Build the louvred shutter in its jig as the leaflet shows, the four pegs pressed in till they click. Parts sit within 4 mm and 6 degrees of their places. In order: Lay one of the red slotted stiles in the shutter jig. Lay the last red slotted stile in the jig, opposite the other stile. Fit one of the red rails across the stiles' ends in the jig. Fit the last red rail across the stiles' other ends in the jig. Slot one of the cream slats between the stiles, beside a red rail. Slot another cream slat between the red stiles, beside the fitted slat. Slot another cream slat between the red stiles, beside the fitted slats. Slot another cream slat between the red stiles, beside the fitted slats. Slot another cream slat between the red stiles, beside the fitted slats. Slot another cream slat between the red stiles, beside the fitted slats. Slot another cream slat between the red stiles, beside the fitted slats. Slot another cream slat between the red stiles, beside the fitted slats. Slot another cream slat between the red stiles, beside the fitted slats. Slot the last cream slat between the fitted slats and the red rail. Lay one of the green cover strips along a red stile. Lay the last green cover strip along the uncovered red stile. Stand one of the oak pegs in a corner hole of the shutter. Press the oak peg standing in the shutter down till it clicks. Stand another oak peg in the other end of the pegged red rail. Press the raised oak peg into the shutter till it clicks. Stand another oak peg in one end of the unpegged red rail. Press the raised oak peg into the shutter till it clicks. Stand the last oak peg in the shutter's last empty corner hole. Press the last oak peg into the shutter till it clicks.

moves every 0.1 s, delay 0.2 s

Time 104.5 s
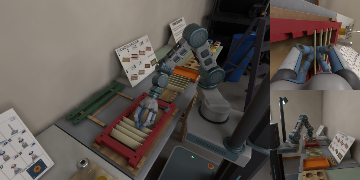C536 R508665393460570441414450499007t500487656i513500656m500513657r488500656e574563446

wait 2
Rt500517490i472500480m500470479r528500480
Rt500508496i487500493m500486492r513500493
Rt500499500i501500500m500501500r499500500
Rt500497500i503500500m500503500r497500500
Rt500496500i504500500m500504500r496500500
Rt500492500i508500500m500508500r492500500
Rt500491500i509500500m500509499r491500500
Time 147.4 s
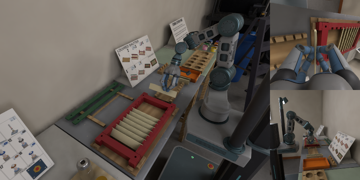C536 R551651454472587459407465488006t500488656i514500656m500514657r488500656e618553454

R473502457488501507500
R476505462490501506500
R480507468492501505500
R485510476495500503500
R489511483
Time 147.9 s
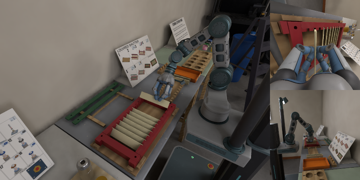C536 R536652432462573444412452497006t500488656i514500656m500514657r488500656e607555458

R494508490
R498504495t500522486m501465474r531501477
R499502499
R499501500
hold
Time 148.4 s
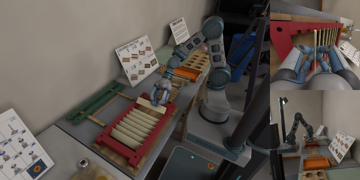C536 R531656426461571442413451499006t500488656i514500656m500514657r488500656e599557459

hold
R500500500500500501500
R500501499i466501475m501465474r531501477
R500502498499500501500i466501475m501465474r531501477
R499503498i466501475m501465473r531501477
R498504498500500501500i466501475m501465473r531501477
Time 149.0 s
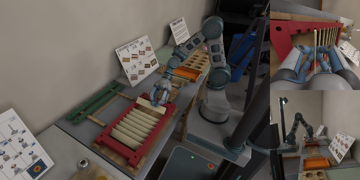C536 R531656425460571442414450499006t500488656i514500656m500514657r488500656e599557459

R498504496i466501475m501465473r531501477
R498504496i466501475m501465473r531501477
R498504497i466501475m501465473r531501477
R498504497i466501475m501465473r531501477
R498504496i466501475m501465473r531501477
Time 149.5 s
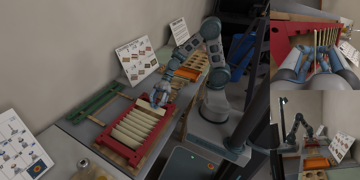C536 R530658424459570441414449499006t500488656i514500656m500514656r488500656e597558459

R498504496i466501475m502465473r531501477
R498504496i466501475m502465473r531501477
R498504497i466501475m502465473r531501477
R498504497i466501475m502465473r531501477
R498504497t501521486i466501475m502465473r531501477
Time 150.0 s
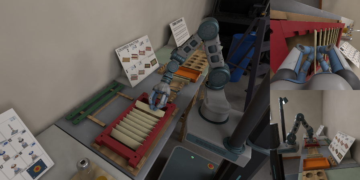C536 R529661422459570441414449499006t500488656i514500656m500514656r488500656e594559459

R498504496i466501475m502465473r531501477
R498504496m502465473r531501477
R498504497m502465473r531501477
R498504497m502465473r531501477
R498504497m502465473r531501477
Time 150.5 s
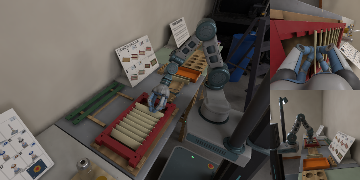C536 R528663420459570441414449499006t500488656i514500656m500514656r488500656e591559459

R497504496i466501474m502465473r531501477
R497504497i466501474m502465473r531501477
R498504497t501521487i466501475m502465473r531501477
R499503497t501521487i466501475m502465473r531501477
Rt501521487i466501475m502465473r531501477
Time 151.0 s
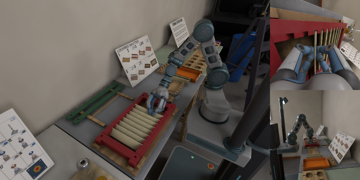C536 R526665418459570441414449499006t500488656i514500656m500514656r488500656e588561459

Rt501521487i466501475m502465473r531501477
Rt501521487i466501475m502465473r531501477
Rt501521487i466501475m502465473r531501478
Rt500513493i478501487m501477486r520501488
Rt500502499i496500498m500496498r504500498
Rt500498500i502500500m500502500r498500500
Rt500496500i504500500m500504500r496500500
Rt500492500i507500500m500507500r492500500
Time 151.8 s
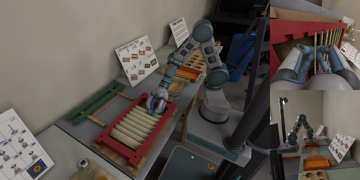C536 R526666418459570441414449499009t500487657i515500657m500515657r487500657e587561459

Rt500491500i509500500m500508500r491500500
hold
Ri502500501m500503501
Rr499500501
R501497502m500499500
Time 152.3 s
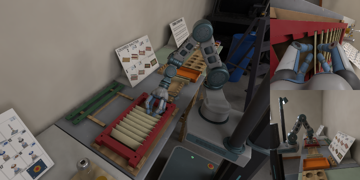C536 R526666418459570441414449499029t500476657i525500657m500524657r477500657e587561459

R504492506
R509484514
R514478522501500499500i497500499m500497499r502500499
R518475530502500498500t500506498i488500495m500488495r512500495
R522477535503500497500t500501500i496500499m500497499r504500499
R525485540506499496500t500508496i487500494m500488494r513500494
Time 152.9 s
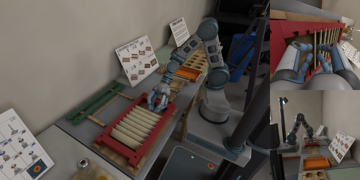C536 R530660423459571442414449499028t500476657i523500658m500523657r477500657e595558459

R527492543508499495500t500499500i502500501m500502501r498500501
R527497544510499494500t500505498i493500497m500493497r507500497
R527499544511499493500t500508496i488500493m500488493r512500493
R527500544511500493500t500509496m500486493
R527500545511500493500t500494504i511500505m500510505r489500505
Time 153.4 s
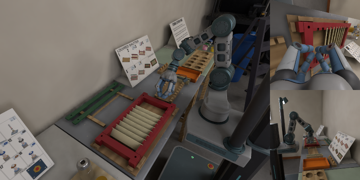C536 R544653444465580451410456493014t500481655i514500654m500514654r486500654e613554457

R528500545511499492500
R527500545511499492500
R527500545511500493500
R527500544511500493500
R528500544511500493500e509502500
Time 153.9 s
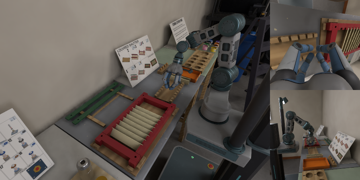C536 R560653468477591466406470485021t500479657i520500657m500520657r480500657e620553455

R527500545511499493500
R528499545511499493500
R526500544511500493500
R526500542511500493500
R524501538510500493500
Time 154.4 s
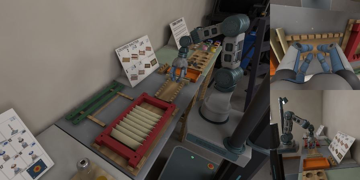C536 R576653491488598484403485480023t500479657i521500657m500521657r479500657e624553455

R519505532509500494500
R513509523507500496500
R508513514
R504515507502500498500
R501511503
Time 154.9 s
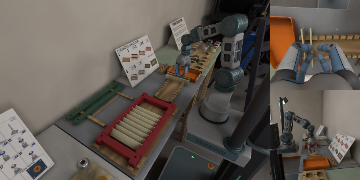C536 R588655509498600498402498479023t500479657i521500657m500521657r479500657e624554457

R500506500
R500502500501500500500
hold
hold
hold
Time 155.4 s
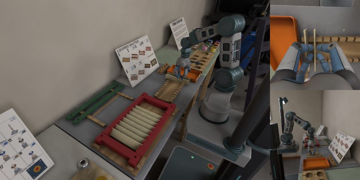C536 R590660511500600500402500479023t500479657i521500657m500521657r479500657e622555460

R500502500
R500505500
R500509500
R500512500
R500510500
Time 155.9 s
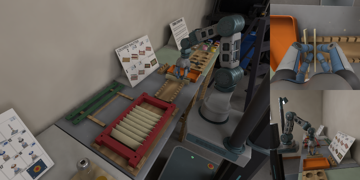C536 R589661511500600500402500479023t500479657i521500657m500521657r479500657e622555460

R500506500
R500502500
hold
Rt500505500i495500500m500495500r505500500
hold
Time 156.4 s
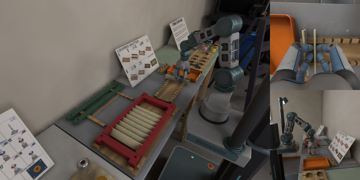C536 R589665511500600500402500479023t500479657i521500657m500521657r479500657e621556462

Rt500505500i495500500m500495500r505500500
Rt500505500i495500500m500495500r505500500
Rt500501500i495500500m500495500r505500500
R500497500t500501499i498500499m500498499r501500499
R500492500t500510494i485500491m500485491r514500492
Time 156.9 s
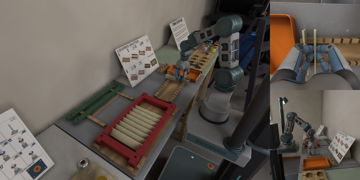C536 R589665511500600500402500479013t500485658i516500658m500516658r484500658e621556462

R499482499t500520488i472500481m500472481r527500481
R499473498t500524485i465500474m500465474r535500474
R496472493498500501500i467500475
R491476486496500503500r532500476
R484485475493500504500
